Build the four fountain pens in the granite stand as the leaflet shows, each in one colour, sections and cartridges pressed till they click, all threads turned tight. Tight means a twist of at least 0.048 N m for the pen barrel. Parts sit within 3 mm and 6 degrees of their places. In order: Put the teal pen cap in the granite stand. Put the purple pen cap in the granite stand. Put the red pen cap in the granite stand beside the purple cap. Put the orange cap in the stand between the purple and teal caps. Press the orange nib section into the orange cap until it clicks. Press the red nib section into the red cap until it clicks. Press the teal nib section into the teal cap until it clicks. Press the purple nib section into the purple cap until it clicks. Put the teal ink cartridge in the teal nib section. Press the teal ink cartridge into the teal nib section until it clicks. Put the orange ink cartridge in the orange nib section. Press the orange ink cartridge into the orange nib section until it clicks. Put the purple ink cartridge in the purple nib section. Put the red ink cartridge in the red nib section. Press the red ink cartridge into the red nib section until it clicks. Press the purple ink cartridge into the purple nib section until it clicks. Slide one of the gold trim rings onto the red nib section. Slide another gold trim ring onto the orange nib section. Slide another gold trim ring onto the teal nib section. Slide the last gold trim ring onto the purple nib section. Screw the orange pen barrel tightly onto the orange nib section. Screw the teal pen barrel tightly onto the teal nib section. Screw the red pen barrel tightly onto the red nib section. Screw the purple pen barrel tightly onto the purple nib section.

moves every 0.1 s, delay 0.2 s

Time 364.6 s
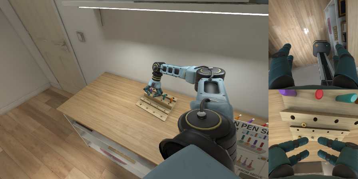C542 R529641385485596478581499442019t519482609i519517609m481518609r481482609e570566333 L381576269500600500570500571112t519566631i519434631m481434631r481566631e391534194 E454541

hold
R501502499
hold
hold
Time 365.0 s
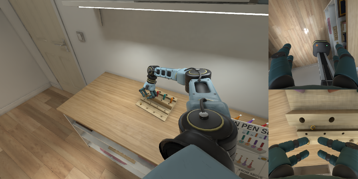C542 R526647387484596479579499438019t519482609i519517609m481518609r481482609e567568334 L382576269500600500570500571112t519566631i519434631m481434631r481566631e391534194 E454541

R500505499
R500511499
R500515499
R500516499
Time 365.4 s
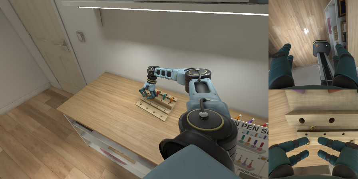C542 R526648387484597479579500438019t519482609i519517609m481518609r481482609e567569334 L382576269500600500570500571112t519566631i519434631m481434631r481566631e391534194 E454541

R500517499
R500517499
R500517499
R500516499
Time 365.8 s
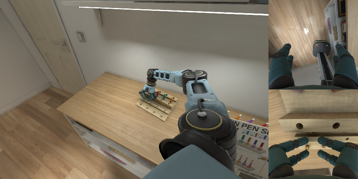C542 R526655387484596479579500438019t519482609i519517609m481518609r481482609e564571335 L382576269500600500570500571112t519566631i519434631m481434631r481566631e391534194 E454541

R500510498
hold
hold
R500499499t500505500i500495500m500495500r500505500
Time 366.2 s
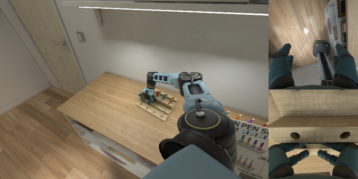C542 R526659387484596479579500438019t519482609i519517609m481518609r481482609e562573335 L382576269500600500570500571112t519566631i519434631m481434631r481566631e391534194 E454541

hold
Ri500495500r500505500
Rt500505500i500495500m500495500r500505500
Rt500505500i500495500m500495500r500505500
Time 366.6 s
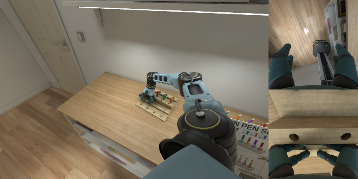C542 R526659388484597479579500438010t519487609i519513609m481514609r481486609e562573335 L382576269500600500570500571112t519566631i519434631m481434631r481566631e391534194 E454541

Ri500495500m500495500r500505500
Rt500499500i500500499m500495500r500505500
Ri500500499m500495500r500505500
Rm500495500r500505500
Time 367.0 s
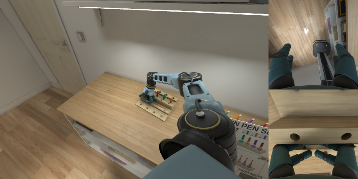C542 R526659388484597479579500438005t519489610i519511610m481509609r481491609e562573335 L382576269500600500570500571112t519566631i519434631m481434631r481566631e391534194 E454541

Rt500502499i500497499m500499499r500501499
Rt500503499i500496498m500499498r500501498
Rr500501497
Rt500503499i500496498
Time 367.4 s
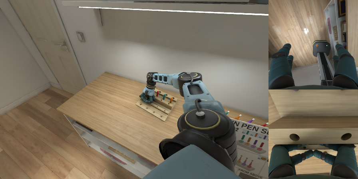C542 R526659388484597479579500438005t519489609i519510609m481507609r481493609e562573335 L382576269500600500570500571112t519566631i519434631m481434631r481566631e391534194 E454541

hold
hold
R500487498
R500473498
R502459498
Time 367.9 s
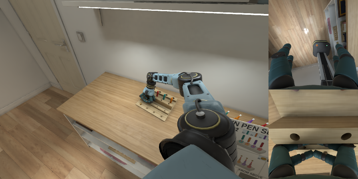C542 R526657387484597479579500438005t519489609i519510609m481507608r481493608e563573335 L382576269500600500570500571112t519566631i519434631m481434631r481566631e391534194 E454541

R507454496500498500500
R522456489500493501500
R538463482499488501500
R555473476499484501500
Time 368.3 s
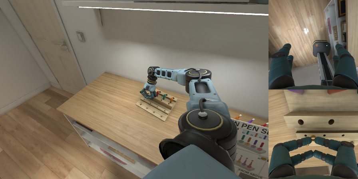C542 R528644386485597480580500440005t519489609i519510609m481507608r481493608e570566333 L382576269500600500570500571112t519566631i519434631m481434631r481566631e392534194 E454541

R565481472498481500500
R570486470498479500500
R571488469498478500500
R571489469498478500500
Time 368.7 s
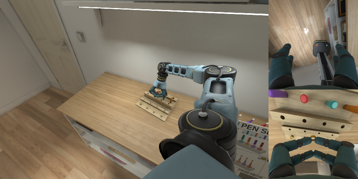C542 R548637378489596476591500458005t519489609i519510609m481507608r481493608e584559324 L382576269500600500570500571112t519566631i519434631m481434631r481566631e391534194 E454541

R571488469498478500500e526482470
R572488469498478500500
R572488470498479500500
R572489470498479500500
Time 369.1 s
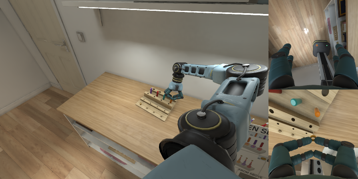C542 R573633368495596473599500483005t519490609i519510609m481507608r481493608e593552313 L381576269500600500570500571112t519566631i519434631m481434631r481566631e391534194 E454541

R572488470498479500500
R571488471498478499500e512488474
R571488471498478499500e511492475
R571488471498478499500
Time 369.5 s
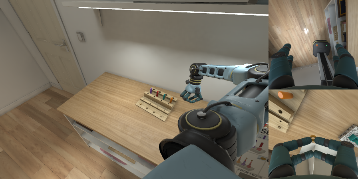C542 R598629358502595470600501508005t519490609i519510609m481507608r481493608e599546303 L381576269500600500570500571112t519566631i519434631m481434631r481566631e391534195 E454541

R571488471498479499500
R571488472499479499500
R570489473499479499500
R567492474499479499500
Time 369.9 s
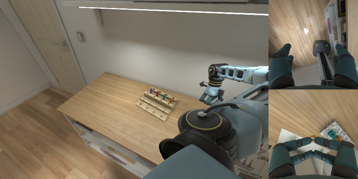C542 R623625348510595470594501533005t519490609i519510609m481507608r481493608e602543295 L381576270500600500570500571112t519566631i519434631m481434631r481566631e391534195 E454541

R562498476499481498500e504504489
R544509482499486499500e503509495
R525519490e501512500
R509517496500497499500
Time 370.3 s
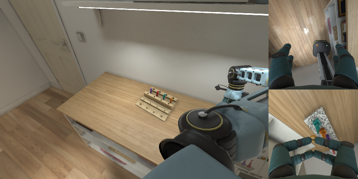C542 R644624340517594472585501553005t519490609i519510609m481507608r481493608e603544291 L381576270500600500570500571112t519566631i519434631m481434631r481566631e391534195 E454541

R502510499500499499500
hold
hold
hold
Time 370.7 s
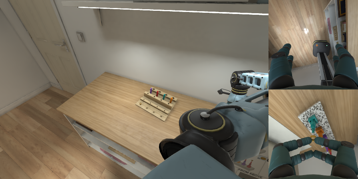C542 R646629339518594472583500556005t519490609i519510609m481507608r481493608e603546292 L381576270500600500570500571112t519566631i519434631m481434631r481566631e391534195 E454541

R500500499
R500501499
R500503499
R500504499499500499500
